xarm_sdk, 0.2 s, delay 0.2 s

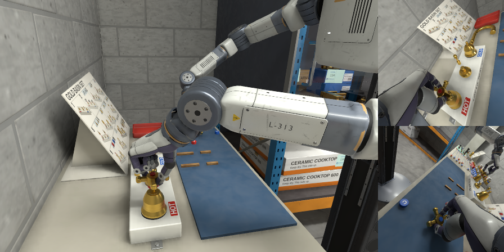R 444 -365 33, 0 0 -100, 0 100 0, 9, tips 16 30 123, 15 65 125, 6 44 71, -10 40 64, -21 39 57. L 651 134 129, 2 -7 -100, -77 64 -6, 7, tips 14 -36 122, 14 -71 125, 6 -45 62, -10 -44 56, -22 -42 51. Base. Camera 680 586 416, -20 -92 -35, -98 21 2
right.set_servo_cartesian([444.4, -364.9, 32.7, 179.9, -0.2, 179.9])
right.set_gripper_position(78)
right.move_thumb(15.7, 30.2, 123.2)
right.move_index(15.1, 64.6, 124.6)
right.move_middle(6.3, 43.5, 71.3)
right.move_ring(-9.6, 40.0, 63.5)
right.move_little(-20.8, 39.5, 57.1)
left.set_servo_cartesian([651.5, 134.4, 129.3, -176.5, -2.4, -130.0])
left.set_gripper_position(59)
left.move_thumb(14.4, -36.4, 122.4)
left.move_index(14.3, -70.8, 124.8)
left.move_middle(6.4, -45.3, 62.4)
left.move_ring(-10.5, -43.6, 55.6)
left.move_little(-22.5, -42.4, 50.7)
base.move(0.0, 0.0, 0.0)

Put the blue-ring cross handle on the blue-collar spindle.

right.set_servo_cartesian([457.1, -349.3, 73.8, 179.9, -0.2, 178.6])
right.set_gripper_position(0)
right.move_thumb(17.7, 56.6, 113.1)
right.move_index(22.4, 27.3, 106.5)
right.move_middle(6.4, 43.5, 66.3)
right.move_ring(-9.6, 39.9, 58.7)
right.move_little(-20.9, 40.0, 53.9)
left.set_servo_cartesian([651.2, 134.2, 126.1, -176.4, -2.4, -130.0])
left.set_gripper_position(0)
left.move_thumb(21.4, -74.9, 99.9)
left.move_index(28.3, -11.8, 85.8)
left.move_middle(6.4, -45.3, 62.5)
left.move_ring(-10.6, -43.2, 55.1)
left.move_little(-21.7, -42.1, 50.3)
base.move(-0.2, 0.0, 0.0)
